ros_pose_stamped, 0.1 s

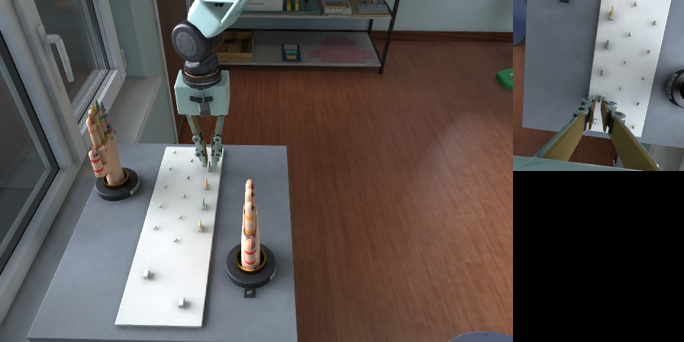R 881 -429 831, 0 0 -100, 100 0 0, 14. Base. Camera 741 404 1544, 1 -74 -67, -100 -2 1
pose: {position: {x: 0.8811, y: -0.4291, z: 0.8314}, orientation: {x: 0.705, y: 0.709, z: 0.000, w: 0.002}}
gripper: {position: 0.0142}
base: {forward: 0.0000, left: 0.0000, turn_left: 0.000}

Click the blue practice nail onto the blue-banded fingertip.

pose: {position: {x: 0.8813, y: -0.4292, z: 0.8317}, orientation: {x: 0.705, y: 0.709, z: 0.001, w: 0.002}}
gripper: {position: 0.0002}
